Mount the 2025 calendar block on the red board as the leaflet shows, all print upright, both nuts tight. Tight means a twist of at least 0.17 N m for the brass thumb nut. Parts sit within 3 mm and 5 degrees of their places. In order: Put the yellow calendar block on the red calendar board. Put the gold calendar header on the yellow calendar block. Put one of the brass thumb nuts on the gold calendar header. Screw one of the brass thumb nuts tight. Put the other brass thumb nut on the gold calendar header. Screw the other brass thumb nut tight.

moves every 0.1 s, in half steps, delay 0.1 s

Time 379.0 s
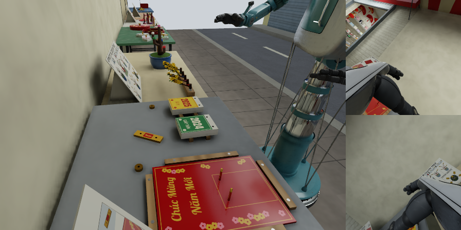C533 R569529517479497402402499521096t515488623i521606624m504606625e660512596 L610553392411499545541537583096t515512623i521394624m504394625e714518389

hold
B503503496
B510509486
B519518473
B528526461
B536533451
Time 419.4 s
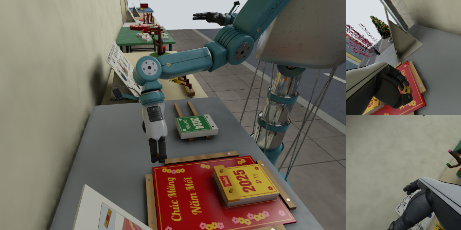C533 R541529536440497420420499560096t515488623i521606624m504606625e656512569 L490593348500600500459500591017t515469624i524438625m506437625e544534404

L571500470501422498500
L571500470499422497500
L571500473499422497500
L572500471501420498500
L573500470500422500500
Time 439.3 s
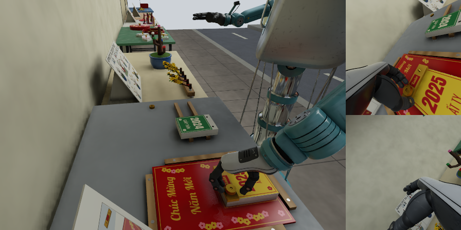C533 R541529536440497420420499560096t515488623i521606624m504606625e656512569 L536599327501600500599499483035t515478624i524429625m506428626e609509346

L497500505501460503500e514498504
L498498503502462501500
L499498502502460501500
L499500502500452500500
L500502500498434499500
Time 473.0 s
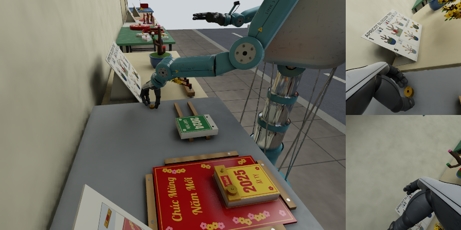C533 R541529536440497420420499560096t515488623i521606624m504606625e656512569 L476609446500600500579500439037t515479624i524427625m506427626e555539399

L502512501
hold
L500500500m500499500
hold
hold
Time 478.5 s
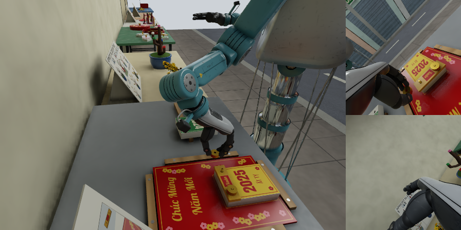C533 R541529535440497420420499560096t515488623i521606624m504606625e656512569 L530594350499600500401500486017t515469624i523437625m506438625e546535405

L506506487500494500500e492494487
hold
hold
hold
L501500498
L502500494
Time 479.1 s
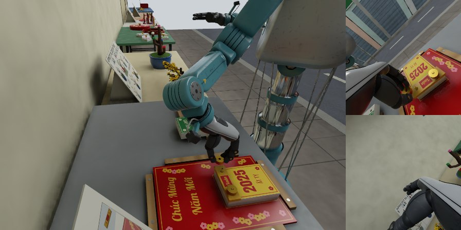C533 R541529536440497420420499560096t515488623i521606624m504606625e656512569 L531595347500600500402500479017t515469624i523437625m506438625e543533402

L504502491e491494496
L504502491e487492498
L503500492e489494498
L503500492e491494496
L504502491e491494496
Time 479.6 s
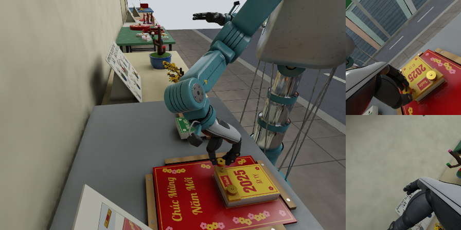C533 R541529535440497420420499560096t515488623i521606624m504606625e656512569 L532595345500600500402500479017t515469624i523437625m506438625e542532401

L504502491e491494496
L503502492
L501504496
L502508497
L501508498
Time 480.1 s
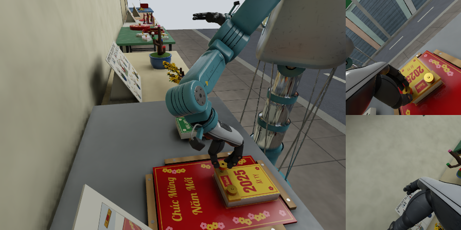C533 R541529536440497420420499560096t515488623i521606624m504606625e656512569 L533596343500600500402500479017t515469624i523437625m506438625e540531400

L500508500
L500508500
L500508500
L500508500
L500508500
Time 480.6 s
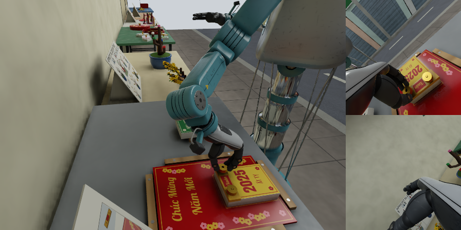C533 R541529536440497420420499560096t515488623i521606624m504606625e656512569 L533598343500600500402500479017t515469624i523437625m506438625e540531399

L500508500
L500506500
L500500500
hold
hold
L500500500
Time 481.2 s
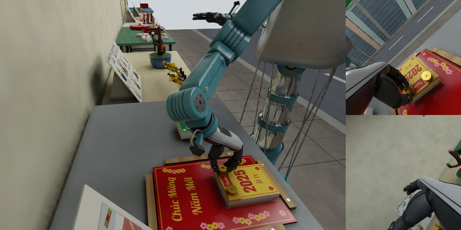C533 R541529536440497420420499560096t515488623i521606624m504606625e656512569 L533599343500600500402500479017t515469624i523437625m506438625e541531399

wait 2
Lt500488497
Le514510493
Le528518487
Le531518482
L500500500500502500500e530516484
L500500500500512500500e529516493
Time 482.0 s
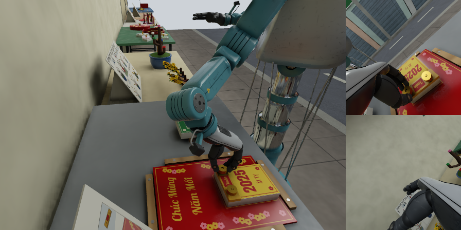C533 R541529536440497420420499560096t515488623i521606624m504606625e656512569 L533599343500600500402500479017t515469624i523437625m506438625e545534397

L500500500500526500500
L500500500500544500500
L500500500500562500500
L501500498500584500500
L501500498500600500500
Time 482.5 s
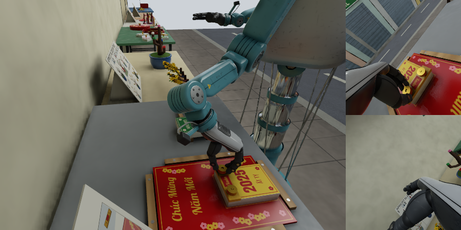C533 R541529536440497420420499560096t515488623i521606624m504606625e656512569 L533599343500600500402500518017t514469624i523437625m506438625e554539400

L500500500500608500500e610532526
L501500498500608500500e630526496
L499500497499608502500e651510447
L499500497499608502500e657488410
L501500498502608501500e646460376
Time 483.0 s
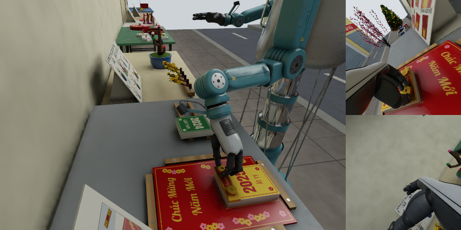C533 R541529536440497420420499560096t515488623i521606624m504606625e656512569 L533599343500600499463501593017t514469624i523437625m506438625e585546401

L501500498502608501500e625436364
L501500498503608499500
L501500498503608499500e574414393
L501500498502608501500
L501500498502608501500e518390380
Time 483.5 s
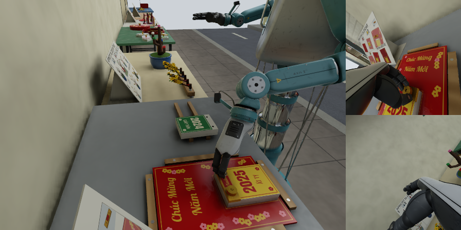C533 R541529536440497420420499560096t515488623i521606624m504606625e656512569 L533599343501600499559500581017t514469624i523437625m506438625e615530371

L499500497502606501500
L499500497502598501500
L499500497503568499500
L499500497503538499500
L499500497502522501500i499508498
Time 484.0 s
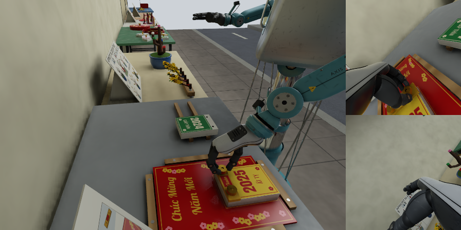C533 R541529535440497420420499560096t515488623i521606624m504606625e656512569 L534599343500600500599500513017t514469624i523437625m506438625e611502343

L498500499500520500500e482488488
L498500499500520500500e490492493
L498500499500520500500e492498497
L498500499500522500500e492500497
L499500497500522500500e491500496
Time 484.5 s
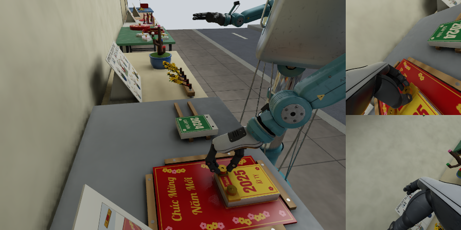C533 R541529536440497420420499560096t515488623i521606624m504606625e656512569 L533599343500600500600500494017t514469624i523437625m506438625e606499339

L499500497498522499500e492500497
L499502497498522499500e494504501
L498502499500536500500e511532519
L498500499500558500500
L500500500502572501500
